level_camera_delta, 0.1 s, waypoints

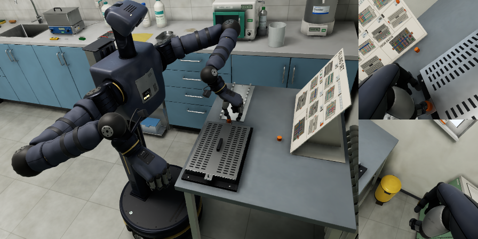R -134 623 506, 1 100 0, 86 -1 -52, 5, tips 15 33 124, 16 61 125, 6 44 74, -10 40 66, -21 39 59. L 143 760 947, -1 100 -1, -93 -1 36, 13, tips 14 -28 124, 15 -67 126, 7 -44 74, -10 -40 66, -21 -39 60. Base. Camera 1707, -8 61 79, 99 13 0

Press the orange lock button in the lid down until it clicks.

R504501499500499500501t500500500i500500500m500501499r500501499l500500500 L501518501501500499502t503502502i500499500m500500500r500500499l500500499 B499500500
